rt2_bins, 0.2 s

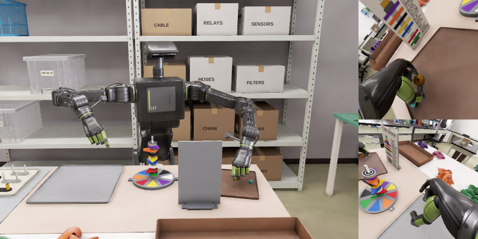R 453 -320 202, -6 37 -93, 98 17 0, 40, tips 15 9 115, 15 85 116, 6 44 74, -10 40 66, -21 39 60. L 605 246 33, 0 0 -100, -72 69 0, 16, tips 17 -25 107, 18 -67 108, 6 -45 63, -10 -42 56, -22 -41 51. Base. Camera 1701 -311 642, -93 24 -26, 25 97 0

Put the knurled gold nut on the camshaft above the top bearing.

0 128 128 128 128 128 128 149 128 128 128 128 128 128 128 128 128 128 128 128 128 128 128 119 105 145 128 128 128 254 128 128 128 128 128 128 128 128 128 128 128 128 128 128 128 128 128 128
